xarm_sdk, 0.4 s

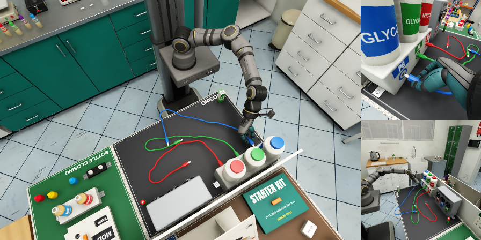R 666 34 53, 53 19 -83, 9 -98 -17, 5, tips 16 26 105, 13 49 106, 6 38 52. Base. Camera 840 -330 899, -43 14 -89, 43 90 -6
arm.set_servo_cartesian([666.4, 34.0, 53.1, -168.4, -32.4, -0.8])
arm.set_gripper_position(52)
arm.move_thumb(16.1, 26.1, 104.6)
arm.move_index(13.2, 48.9, 105.6)
arm.move_middle(5.7, 38.4, 52.0)
base.move(0.0, 0.0, 0.0)

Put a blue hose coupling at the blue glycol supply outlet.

arm.set_servo_cartesian([676.0, 34.3, 52.6, -168.7, -32.4, 0.3])
arm.set_gripper_position(0)
arm.move_thumb(15.1, 39.1, 100.6)
arm.move_index(15.3, 35.3, 100.6)
arm.move_middle(5.7, 38.4, 53.0)
base.move(0.1, 0.0, 0.0)
